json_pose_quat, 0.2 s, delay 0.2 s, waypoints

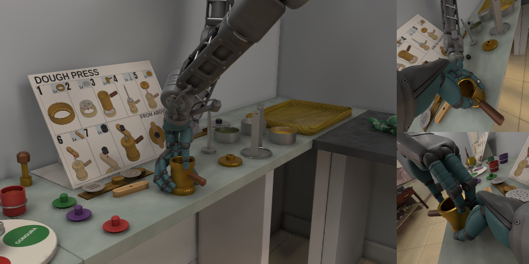R 285 170 780, -24 78 -57, 95 30 1, 57, tips 15 11 125, 24 80 125, 6 86 125, -10 40 60. L 287 170 846, -1 1 -100, 10 99 0, 55, tips 21 -10 125, 23 -81 125, 5 -80 125, -10 -43 56. Base. Camera 530 1165 1215, -27 -92 -28, -96 28 1
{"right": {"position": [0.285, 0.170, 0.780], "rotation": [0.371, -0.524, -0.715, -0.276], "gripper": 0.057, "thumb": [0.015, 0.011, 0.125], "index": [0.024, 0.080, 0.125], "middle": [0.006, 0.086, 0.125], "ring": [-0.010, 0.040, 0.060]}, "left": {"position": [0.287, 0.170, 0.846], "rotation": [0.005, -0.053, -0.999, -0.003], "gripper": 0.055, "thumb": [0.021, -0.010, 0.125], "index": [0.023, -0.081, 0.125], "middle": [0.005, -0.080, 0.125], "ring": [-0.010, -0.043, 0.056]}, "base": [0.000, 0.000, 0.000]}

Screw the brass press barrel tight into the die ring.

{"right": {"position": [0.285, 0.168, 0.780], "rotation": [0.372, -0.527, -0.712, -0.278], "gripper": 0.043, "thumb": [0.019, 0.057, 0.110], "index": [0.022, 0.058, 0.120], "middle": [0.006, 0.060, 0.118], "ring": [-0.010, 0.042, 0.056]}, "left": {"position": [0.286, 0.168, 0.841], "rotation": [0.004, -0.120, -0.993, -0.002], "gripper": 0.040, "thumb": [0.022, -0.056, 0.111], "index": [0.021, -0.057, 0.121], "middle": [0.006, -0.059, 0.119]}, "base": [0.000, 0.000, 0.001]}
